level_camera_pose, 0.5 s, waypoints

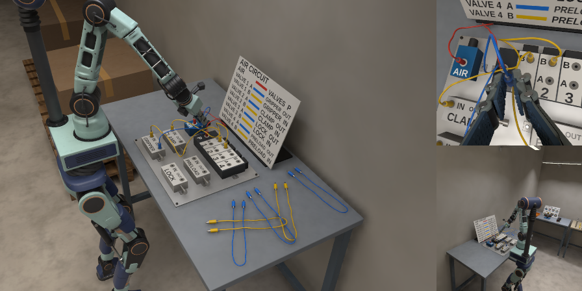R -63 983 1459, 31 83 46, 81 2 -59, 13. Base. Camera 1161, 0 61 79, 100 -1 0
R484746615531583546581502441013 B500500500

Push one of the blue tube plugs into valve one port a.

R493764614533577554585501447000
